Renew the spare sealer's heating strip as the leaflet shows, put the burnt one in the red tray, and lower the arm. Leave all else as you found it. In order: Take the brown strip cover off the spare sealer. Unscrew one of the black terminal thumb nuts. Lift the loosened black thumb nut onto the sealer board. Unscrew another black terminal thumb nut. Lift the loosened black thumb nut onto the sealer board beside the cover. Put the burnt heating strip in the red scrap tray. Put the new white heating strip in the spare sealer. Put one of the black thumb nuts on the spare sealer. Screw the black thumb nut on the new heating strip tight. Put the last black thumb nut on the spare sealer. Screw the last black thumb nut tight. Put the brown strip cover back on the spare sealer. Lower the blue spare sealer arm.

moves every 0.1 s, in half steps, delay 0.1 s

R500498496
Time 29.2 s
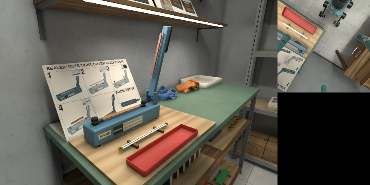C517 R484468326500600500432500427175t500404700i583548700m417548700e552436372

R502512504500506500500t500506500i495497500m505497500e517498508
R506532515500514500500t500512500i490494500m510494500e539488516
R512552528500522500500t500512500i490494500m510494500e559480521
R515564535500528500500t500511500i491495500m509495500e570474520
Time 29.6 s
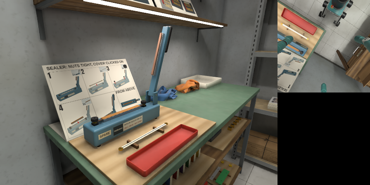C517 R485472328500600500427500431157t500415700i574542700m426542700e557434373

R516570539500530500500t500511500i490495500m510495500e571472518
R515572539500530500500t500511500i490495500m510495500e564480516
R515572539501530502500t500511500i491495500m509495500e554500520
R515574539501530502500t500511500i491494500m509494500e543522525
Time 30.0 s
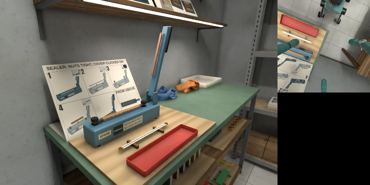C517 R487483335500600500418500443133t500428700i563537700m437537700e565430375

R515574539500530500500t500511500i491494500m509494500e538534527
R515574539500532500500t500511500i490494500m510494500e533538525
R515574539500532500500t500511500i490494500m510494500e534538524
R515572539500530500500t500511500i490494500m510494500
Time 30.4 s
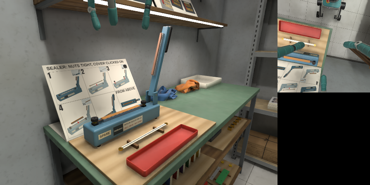C517 R490496342500600500409500459105t500442700i551529700m449529700e571434379

R515572539500530500500t500511500i490494500m510494500
R515572539500530500500t500512500i490494500m510494500
R515572539503530501500t500512500i490494500m510494500
R515574539503530501500t500502500i497499500m503499500
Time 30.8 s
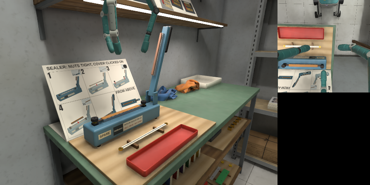C517 R492509349500600499403500476075t500457700i539522700m461522700e576441383

R514574538502532499500t500514497i482490496m518490496e528550519
R516574539500532500500t500503500i497499500m503499500
R514572538500530500500t500510498i488493498m512493498
R516572539500530500500t500495502i505503502m495503502
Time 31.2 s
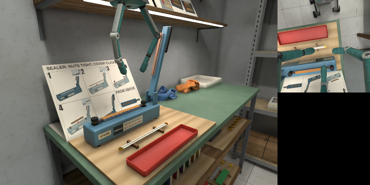C517 R495523357500600500400500496052t500467699i528516699m472516699e581450386

R515572539502530499500t500496501i504502501
R515574539503532501500t500495501
R515572539503532501500
R515572539501530502500
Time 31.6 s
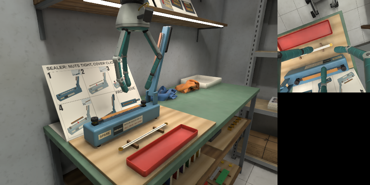C517 R497534364500600500401500512059t500464700i531518700m469518700e584455388

R514570542500530500500e522532506
R510572544500532500500
R503566549500534500500
R495560554503534501500
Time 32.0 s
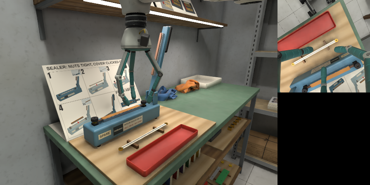C517 R499548372500600499405501533059t500464699i531518700m469518700e588462389

R485550563503534501500
R476542567503532501500
R468532568500532500500
R464524570500532500500e468512496
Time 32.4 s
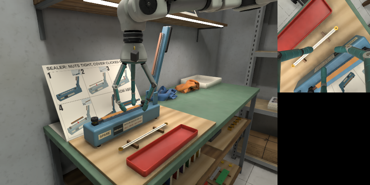C517 R496556382500600500412500548059t500464699i531518700m469518700e586466389

R460520569501532502500
R458518570503530501500
R459518567503530501500
R460514565503528501500
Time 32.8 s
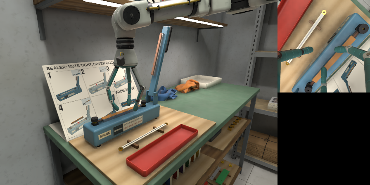C517 R488560396500600499424501565059t500464699i531518700m469518700e578469388

R471510549503522501500
hold
R495500509
hold
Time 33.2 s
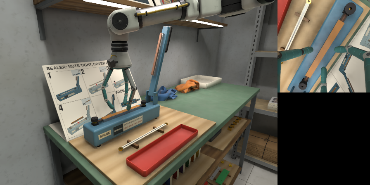C517 R485562402500600500431500572059t500464699i531518700m469518700e574470387

hold
R499498498500500500500
hold
Rt500503500i497498500m503498500
R499500494t500509500i492495500m508495500
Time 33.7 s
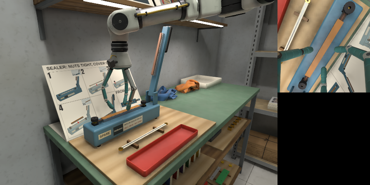C517 R484562403500600500431500572059t500464699i531518700m469518700e573471387

R499506492t500512500i489494500m510494500
R497516493t500506499i492495498m508495498
R498526494t500521494i474485491m526485491
R498530496t500503499i496498499m504498499e490512498
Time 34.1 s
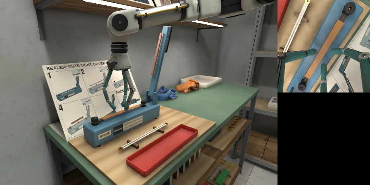C517 R484563402500600500431500572037t500475699i521512699m479512699e573471387

R501530497t500515496i483490494m517490494
Rt500490504i513508505m487508505
Rt500489505
R501518497t500486506i514508505m485507505
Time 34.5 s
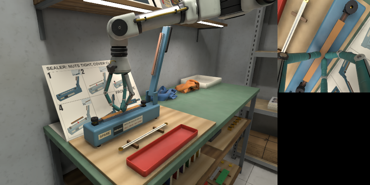C517 R484566402500600500431500572008t500486695i507505695m493506695e572472386

Rt500485506m495502501
Rt500484505i501501500
Rt500486505i499499499m501499499
Rt500497503i495497500m505497500
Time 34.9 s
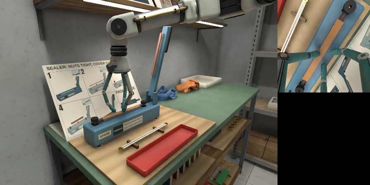C517 R483566403500600500431500572030t500484697i521512700m479512700e572472386

R506524493t500499502
Rt500500502
Rt500499502i495497500m505497500
Rt500499503i495497500
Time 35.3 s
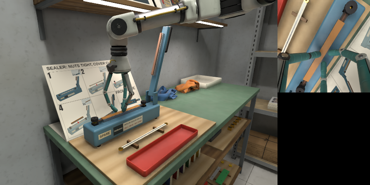C517 R484566402500600500431500572021t500486697i516510700m484509700e572472386

Ri495497500m505497500
Rt500499503i495497500m505497500
Rt500500502i495497500m505497500
Rt500501502i495497500m505497500
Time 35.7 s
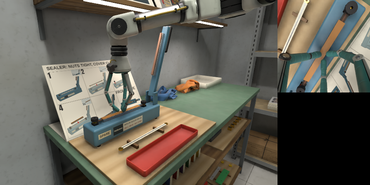C517 R484565402500600500431500572012t500487698i510506700m490506700e571472386

Ri499499499m505496499
Rm506496499
Rt500502501m506495499
Rm506495499
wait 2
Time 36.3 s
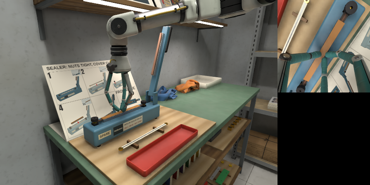C517 R484565402500600500431500572009t500487698i509506699m494506701e571472386

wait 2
Rt500506499i490493496m514490494
Rt500521492i472483485m532480482
Rt500534484i457474472m546471468
Rt500535483i456473469m546470465
R506516493i456475471
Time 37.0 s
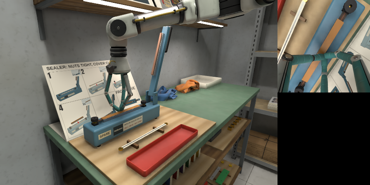C517 R483567403500600500431500572000t500498693i505502697m499503699e571472386

R506512493t500525488
R506508493t500488507i504503503m499498501
R506506493t500490507
R506502493t500491506i504503502
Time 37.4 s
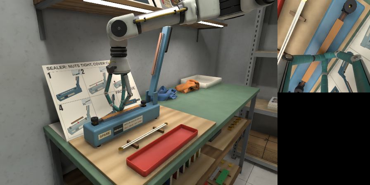C517 R483566403499600501431499572000t500498695i508505699m497505700e572472386

R508502492t500494505
R508498492t500496504
R506494493
Rt500499502
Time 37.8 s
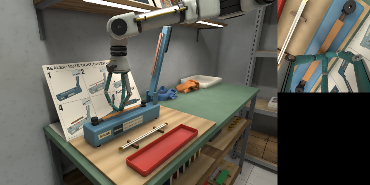C517 R483566402500600500431499572001t500498697i509506699m496505701e572472386

Rt500504499i490494496m511490494
R501496497t500514493i477487489m524483486
R501494497t500508496i484491493m517487490
R502490495t500494499i500499498m499497496
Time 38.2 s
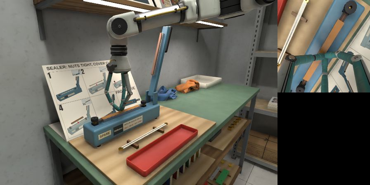C517 R484565402500600500431500572000t500498697i506504698m498505700e573472387

Rt500481502i512507501m485505499
R502492495t500481503i514509502m482507500
Rt500487502
Ri505503501
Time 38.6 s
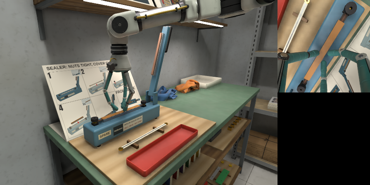C517 R484564402500600500431500572031t500478700i519511699m481511699e573471387

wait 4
R500496496
hold
R501496493
R500496496
hold
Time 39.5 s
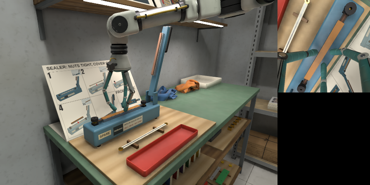C517 R484564402500600500431500572034t500477699i520512700m480511699e573471387

hold
R499508498
R499518498
R502526499
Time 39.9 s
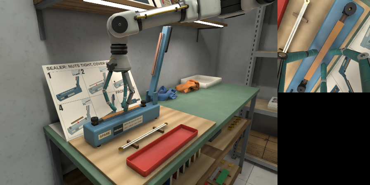C517 R484565402500600500431500572034t500477699i520512700m480511699e573471387

R501524497
R501516497
hold
hold
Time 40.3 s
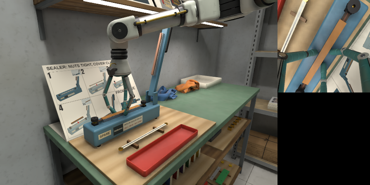C517 R484568402500600500431500572033t500477699i520511699m480511699e572473386

Rt500503500i498499500m502499500
Rt500505500i496498500m504498500
hold
Rt500499500i496498500m504498500
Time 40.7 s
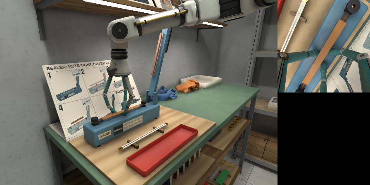C517 R484568402500600500431500572027t500480700i517510699m483510699e572474386

Rt500499500i496498500m504498500
Ri496498500m504498500
Ri496498500m504498500
Ri496498500m504498500
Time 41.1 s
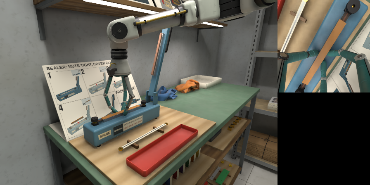C517 R484568402500600500431500572022t500479700i513508699m486508699e572474386

Ri496497500m504498500
Ri501500500m504498500
Rm505497500
hold
Rm505497500
Rm505497500
hold
Rm505496500
Rm506496499
hold
Rm506495499
hold
Rm506496499
Rm506495499
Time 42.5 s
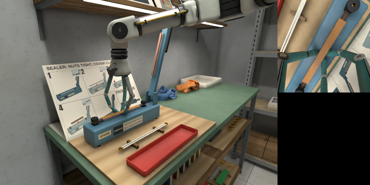C517 R484568403500600501431500572019t500478700i513508699m491506701e572473386

Rt500516495i481489492m521487490
Rt500533487i462478480m540476476
Rt500545478i452471467m551468461
Ri458472470m546468464
Ri456472469m545467465
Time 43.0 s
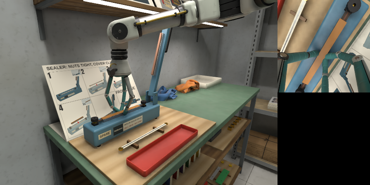C517 R484569402500600500431500572009t500482698i505506697m498506698e572474386

Rt500541480
hold
Rm547468464
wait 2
R500498496t500541481
R500496496
hold
R498494496
R498492496
R498490496
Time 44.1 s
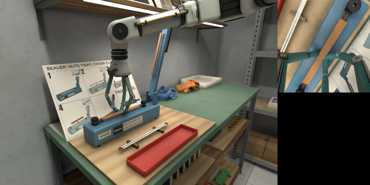C517 R484569402500600500431500572009t500482698i505506697m498506698e573474386

hold
R500492496
R500492496
R501492497m547468463
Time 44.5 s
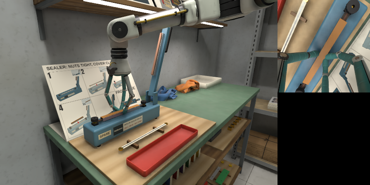C517 R484568402500600500431500572008t500482698i505506696m498506698e572473386

hold
hold
hold
R501490497
R501484497
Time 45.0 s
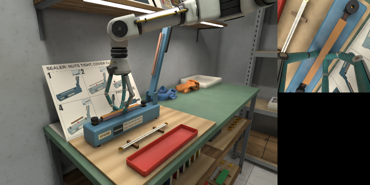C517 R484567402500600500431500572008t500483698i505506696m499506698e573473387

R500476496
R500470496
R500466496
R499464498
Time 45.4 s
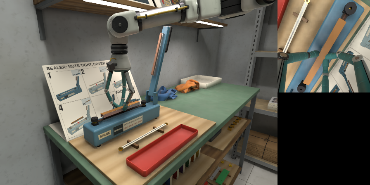C517 R484563402500600500431500572008t500483697i505506697m499506698e573471387

R499472498
hold
hold
hold
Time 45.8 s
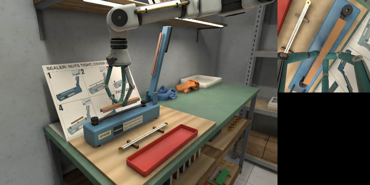C517 R484560402500600500431500572008t500483697i505506697m499506698e574470387

hold
R532490493t500534486i464476477m540472472e529492507
R563484490t500527490i472480484m531476480e566488513
R605480490500502500500t500522493i477484488m526480484e609484517
R630484494t500519494i481486491m522482487e632490513
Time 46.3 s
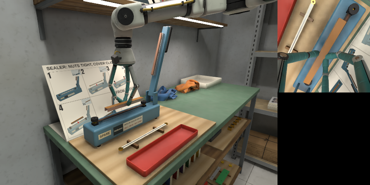C517 R490558402500600500431500572009t500482698i505506697m498506698e578469388

R642504502t500517495i484488492m520484489e636500507
R643528513497502499500t500516495i486489493m518485490e634514499
R636550523t500515496i487490494m516486491e619522493
R632564529499502498500t500514496i488491495m515487492e612524487
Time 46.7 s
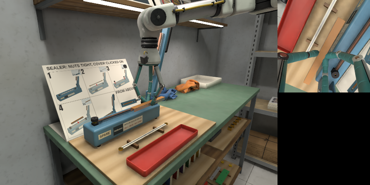C517 R513560403499600500432499573010t500481698i506506697m498506699e600468390

R629570532t500513496m514488492e601522483
R625574534500502500500t500513496i489492495m513488493
R613572530500502500500
R595572525i490492495m513489493
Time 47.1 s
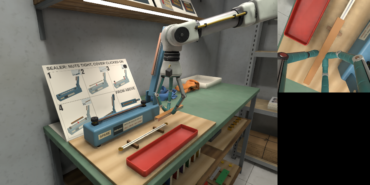C517 R535572409500600500433500574010t500480699i507506697m498506699e618472387

R561564515t500512497
R531554506
R509534501i490492496
R501516497m512489494
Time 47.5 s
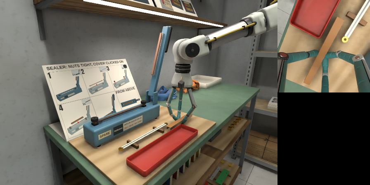C517 R545583412500600499433500574010t500480699i507505697m498506699e626475385

hold
hold
hold
R501498497t500506499i495496498m506495497
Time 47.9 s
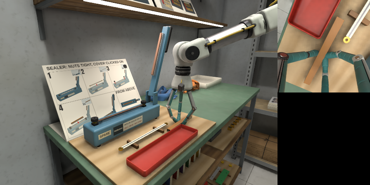C517 R545585412500600500433500574010t500480699i507505697m498506699e626476385

R501498497500498500500t500500501i500500501m501500500
R501498497500496500500t500499500i501500500m499500500
R501494497t500498500i501501500m499500500
R498474496t500498499i502501499m498500499
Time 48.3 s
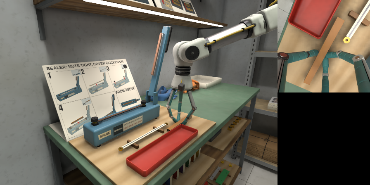C517 R545585412500600500432500573014t500478700i508506698m497507699e626476385

R491452493500504500500t500498500i502501500m497501500
R460440478502526499500t500494500i509504501m489504500
R425442462502548499500t500495500i509504501m485506500e458484514
R395448447500566500500t500498500i508504501m487504500e426488521
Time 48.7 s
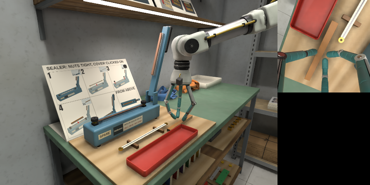C517 R542578411500600500438500578025t500473699i514509698m490509699e626475385

R381452440500576500500t500502500i504502501e409490521
R376452438500580500500t500504500e406488518
R376454438500582500500t500504500
R376454438500582500500i501500500
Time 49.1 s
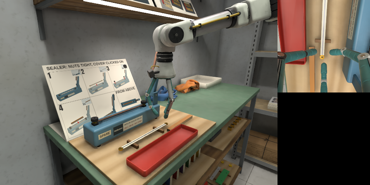C517 R522570401500600500476500597035t500475699i520512699m480512699e612473388

R376456438500582500500t500501500
R376458438501582502500
R375460440501582502500e387492494
R371468446501582502500e379488486
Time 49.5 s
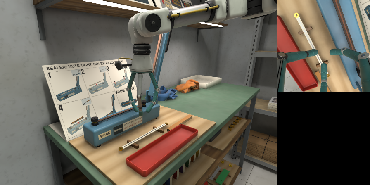C517 R501563391500600500524500597034t500477699i520512699m480512699e593471390

R367474452500582500500
R363484458500582500500
R366492461500580500500
R383496470501570502500
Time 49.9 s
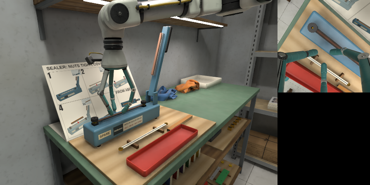C517 R478560384501600499566500575034t500477699i520512699m480512699e571470386

R407496475503556501500
R443498483503536501500
hold
hold
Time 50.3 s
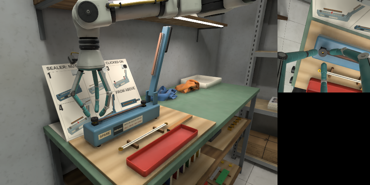C517 R463560380501600500586499551034t500477699i520512699m480512699e555472380

hold
hold
R498508496t500502500i498499500m501499500
R498518496t500503499i496497499m504497499
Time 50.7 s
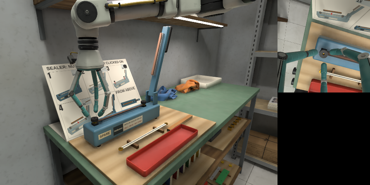C517 R463560380500600500586500550034t500477699i520512699m480512699e554472380

R500524496t500501500i499499500m501499500
R501522497t500503499i496498499m503498499e495508498
R501514497t500507499i491495498m508495498
Rt500499501i501501501m499500501
